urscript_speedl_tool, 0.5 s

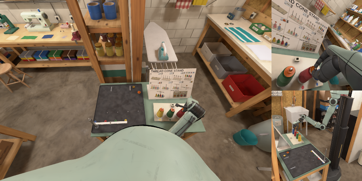R 392 776 378, 2 100 3, 54 -4 84, 4, tips 20 39 148, 21 69 150, 8 54 76, -14 52 67. Base. Head 12 54. Camera 1747, 0 81 58, 100 0 0

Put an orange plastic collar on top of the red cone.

speedl(in_tool([0.000, 0.000, 0.010, 0.00, 0.00, 0.00]), a=5)
rq_move(255)
set_thumb([0.000, 0.000, 0.000])
set_index([0.000, 0.000, 0.000])
set_middle([0.000, 0.000, 0.000])
set_ring([0.000, 0.000, 0.000])
set_base([0.000, 0.000, 0.000])
set_head([0.00, 0.00])
